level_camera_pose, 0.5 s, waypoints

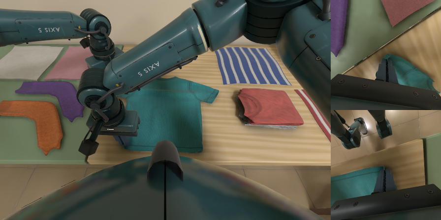R -120 410 207, 3 100 0, -100 3 7, 3. L -187 389 422, -3 100 -1, 74 2 67, 3. Base. Head 0 52. Camera 427, 0 79 62, 100 0 0
R470603302503600500400503507003 L453597355497600499574502567003 B500500500 E500500

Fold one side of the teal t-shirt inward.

R472598301496600500400496507006 L460586355493600496588508548000 E501500
